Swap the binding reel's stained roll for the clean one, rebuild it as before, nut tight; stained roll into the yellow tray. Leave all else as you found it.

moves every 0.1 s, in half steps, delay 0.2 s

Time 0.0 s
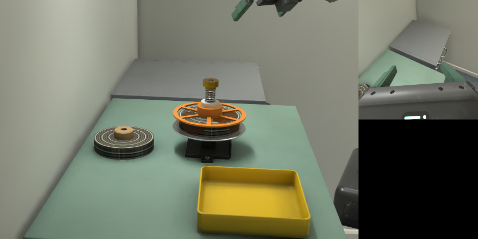C520 R546547553468563571590497543110e648475517

hold
R493504489494500499500
R483508470483502494500
R471512449475504491500
R463516431469506487500
R458518424464506486500
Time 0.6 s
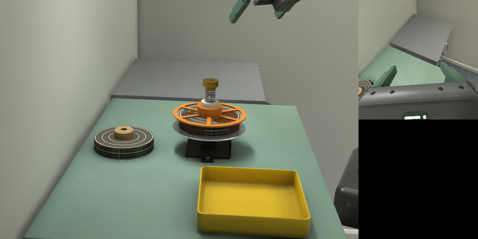C520 R543548548471569566590498543110e645474518

R456520420464504486500
R458520422465504488500
R460518426465506488500
R465518429465506488500
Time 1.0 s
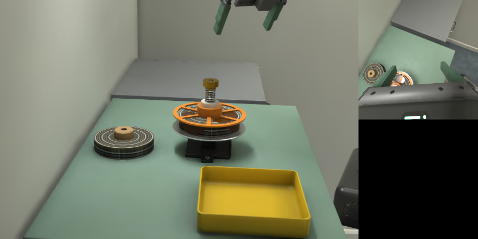C520 R534552531481586546592499539110e632472516

R467518433465504488500
R469518437465504488500
R470520439465506488500
R472518447469504489500
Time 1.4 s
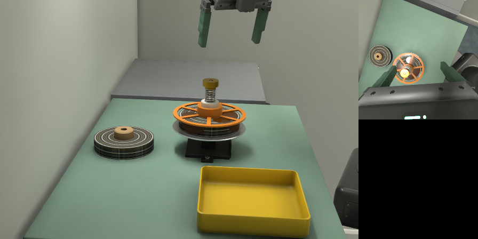C520 R526556516491597522593500536110e620472512

R480514458475504491500
R489508475483530496500
R497502492494572499500
R502500500498598500500
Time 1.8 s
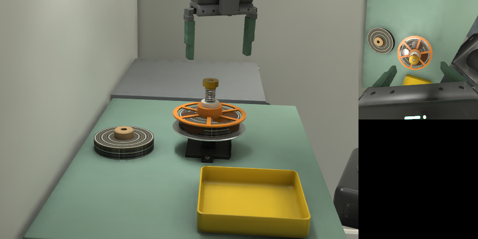C520 R520560504500600501597500524110e608472509

R500500500500606502500
R500498502500606500500
R502498502500606500500
R502500502500606500500
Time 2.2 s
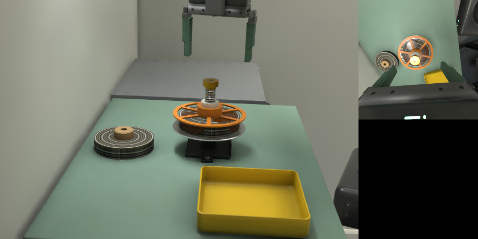C520 R520560504500600500586500449110e608472509

R502500500500606500500
R500500500500608500500
R500500500500606500500
R502498500500606500500
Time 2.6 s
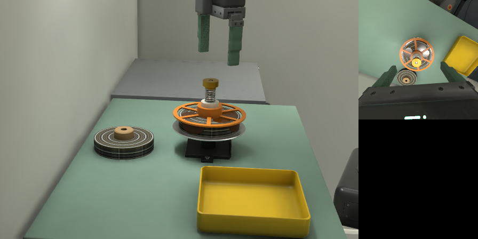C520 R520560504500600500521500402110e608472509

R502498502500606500500
R502500502500606500500
R500500502500606500500
R500500500500606500500
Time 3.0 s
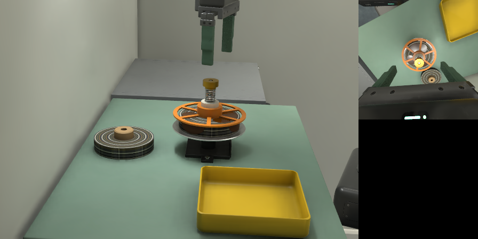C520 R520560504500600500453500412110e608472509

R502498500500606500500
R502498500500606500500
R500498502500606502500
R500500502500578502500
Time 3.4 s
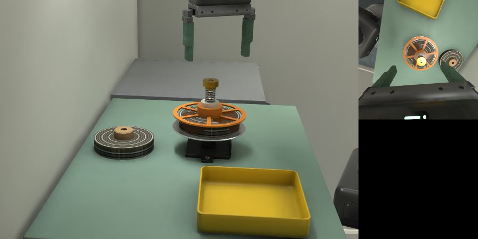C520 R520560504500600500404500474110e608472509

R502500500500536500500
hold
hold
hold
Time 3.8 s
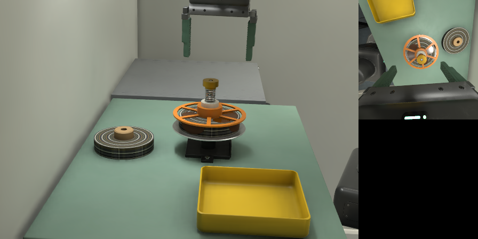C520 R520560504500600500402500520110e608472509

hold
hold
R502498502
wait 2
R500502502500500500460
R498510502500508500460
R494522503500516500460
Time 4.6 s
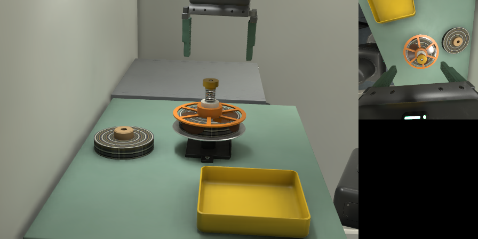C520 R520560504500600500402500519110e608472509

R492532503500522500500
R490536503500526500500
R492532501498526500460
R494528501498520502476
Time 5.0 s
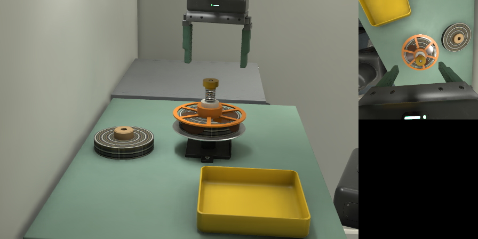C520 R519564505500600500405500530089e605473509

R498534502500510502500
R500538502
R500524500
R500506500500500500500
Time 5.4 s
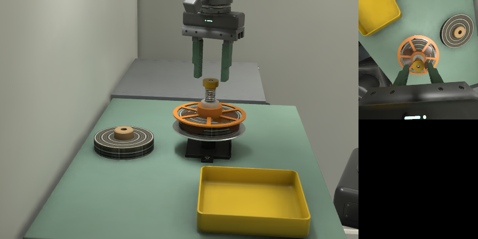C520 R518572505500600500410500543046e601474508

hold
R502498502
R502498502500500500460
R502498502500500500460
R500500500500500500460
hold
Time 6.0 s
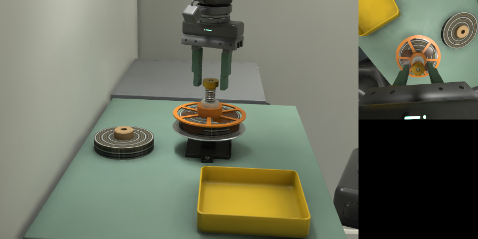C520 R517575505500600500410500544046e600474507

hold
R502498502500500500470
R500498502500494500500
R500498502500456500500
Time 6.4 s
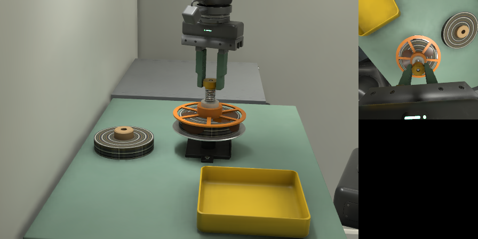C520 R517575505500600500410500544029e599474507

R500498502500416500500
R500498502500398500500
R500498502500394500500
R500498502500394500500
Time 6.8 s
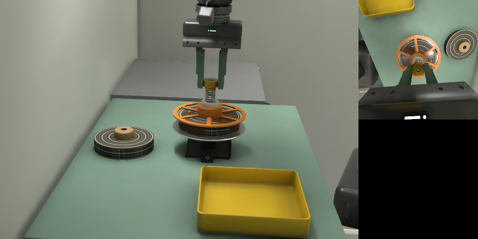C520 R517575505500600500400500503029e599474507

R500498502498396500500
R500498502498396500500
R500498502500394500500
R500498502500394500500
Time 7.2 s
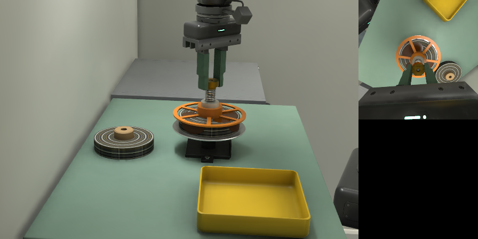C520 R517575505500600500435500424029e599474507

R500498502500396500500
R500498502500396500500
R500498502500396500500
R500498502500396500500
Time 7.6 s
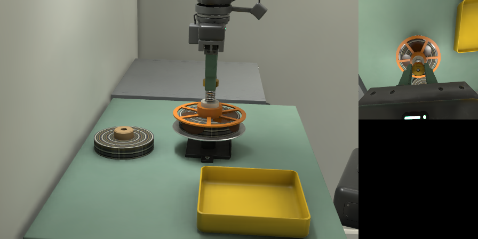C520 R517575505500600500499500400029e599474507

R500498502500396500500
R500498502500396500500
R502498502500396500500
R502498502500396500500
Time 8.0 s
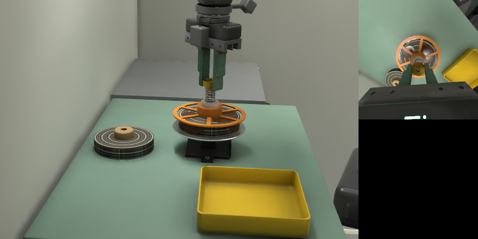C520 R517575505500600500571500429029e600474507

R502498502500396500500
R500498502500396500500
R500498502500396500500
R500498502500396500500
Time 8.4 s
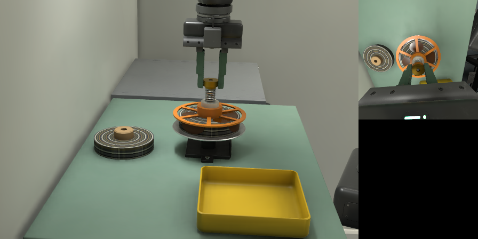C520 R517575505500600500600500501029e600474507

R500498502500396500500
R500498502500396500500
R500498502500396500500
R500498502500396500500
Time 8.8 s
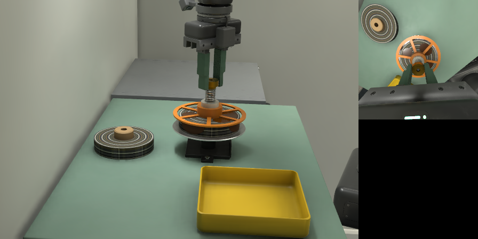C520 R517575505500600500569500572029e600474507

R500498502500402500500
R500498502500440500500
R500498502500480500500
hold
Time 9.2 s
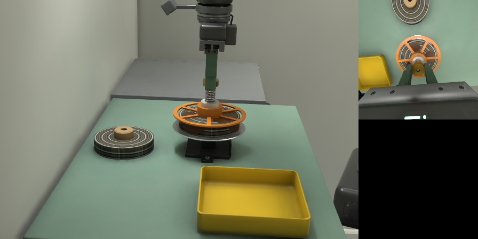C520 R517575505500600500501500600029e600474507

hold
R500498502500500500510
hold
hold
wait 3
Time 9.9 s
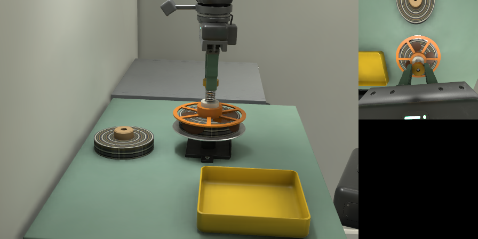C520 R517575505500600500499500600029e600474507

R502500500500508500500
R502500500500548500500
R502498500500588500500
R502498502500606500500
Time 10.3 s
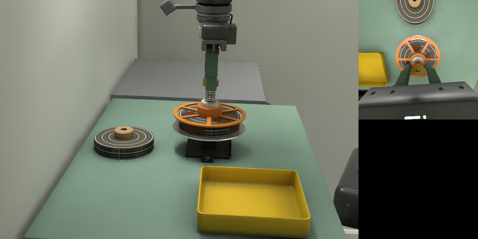C520 R517575505500600500502500600039e600474507

R502500502500610500500
R502500500500610500500
R500498500500608500500
R500498500500608500500
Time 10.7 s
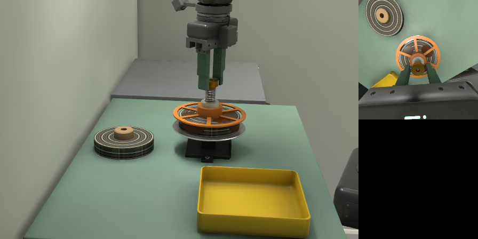C520 R518575505500600500569500572039e600474507

R502500502500610500500
R502500502500610500500
R502498500500610500500
R500498500500610500500
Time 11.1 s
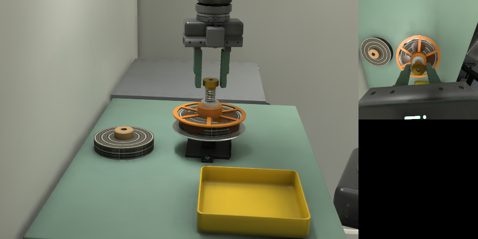C520 R517575505500600500600500497039e600474507

R500500500500608500500
R502500502500608500500
R502500502500610500500
R502498500500610500500
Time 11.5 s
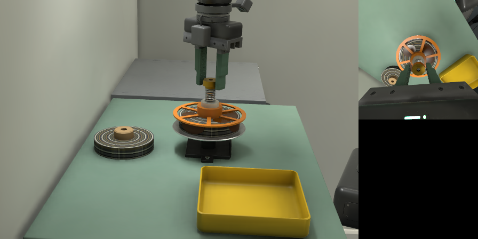C520 R517575505500600500557500418039e600474507

R500498500500610500500
R500498500500610500500
R502500502500610500500
R502500502500608500500
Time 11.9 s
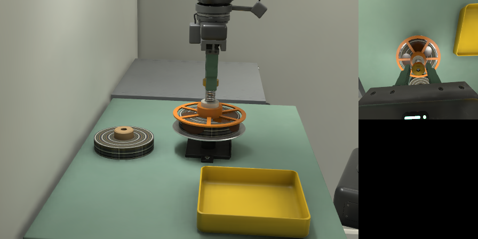C520 R517575505500600500477500403039e600474507

R502500500500608500500
R500500500500610500500
R500498500500610500500
R502498502500610502500
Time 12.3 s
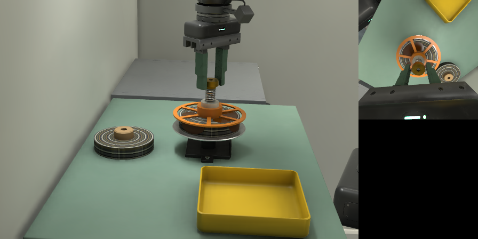C520 R518575505500600500418500443039e600474507

R502500502500610502500
R502500500500608500500
R500498500500600500500
R500498502500564500500
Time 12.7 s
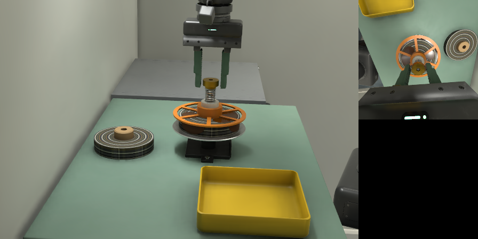C520 R518575505500600500406500533039e600474507

hold
R502500500
hold
hold
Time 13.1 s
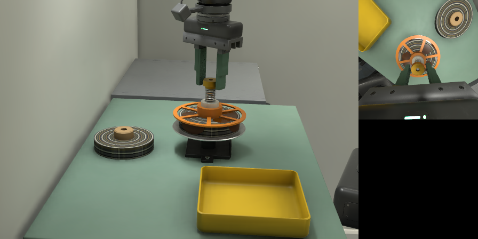C520 R517575505500600500425500566039e600474507

hold
R502498502500500500486
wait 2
R500500500
hold
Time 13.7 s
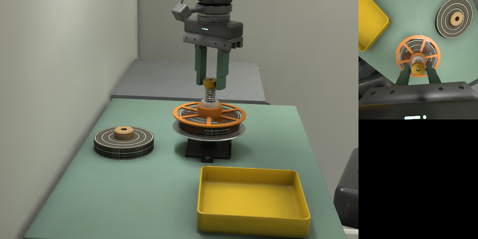C520 R518575505500600500425500566039e600474507

hold
R500500500500476500500
R500500500500432500500
R500500500500400500500
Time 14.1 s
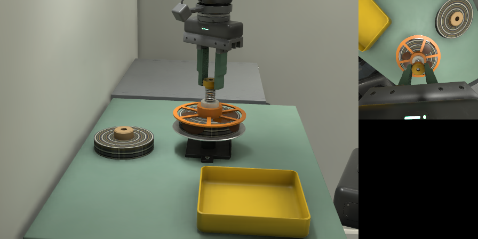C520 R518575505500600500423500564029e600474507

R500500500500392500500
R500500500500390500500
R502500500498390500500
R502500500498390500500
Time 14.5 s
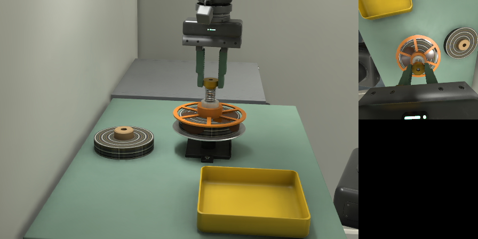C520 R517575505500600500400500507029e600474507

R502500500500390500500
R502500500500390500500
R502500500500392500500
R502500502500392500500
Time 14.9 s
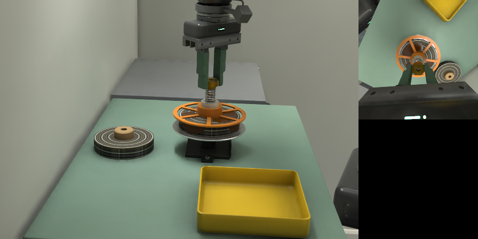C520 R517575505500600500428500430029e600474507

R502500502500390500500
R502500502500390500500
R502500502500390500500
R502500502500390500500
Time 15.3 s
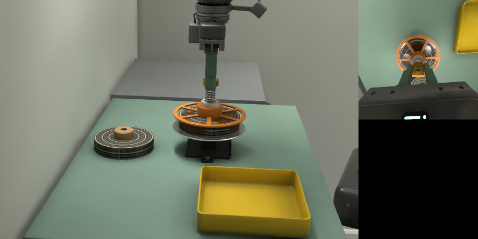C520 R517575505500600500514500401029e600474507

R502500502500390500500
R502500502500390500500
R502500502500390500500
R502500502500390500500
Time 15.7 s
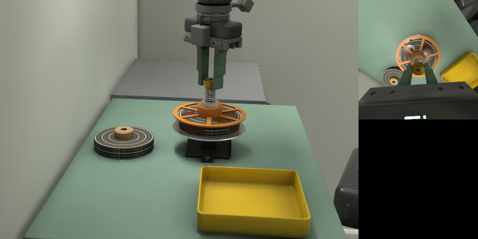C520 R517575505500600500577500436029e600474507

R502500502500392500500
R500500504500392500500
R500500504500390500500
R500500502500390500500
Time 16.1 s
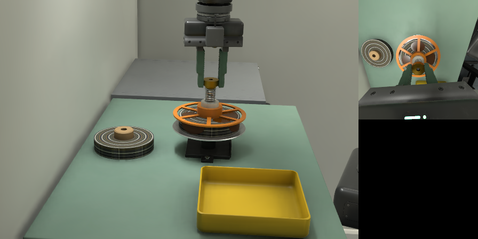C520 R518575505500600500597500524029e600474507

R500500502500390500500
R500500502500390500500
R500500502500390500500
R500500502500416500500
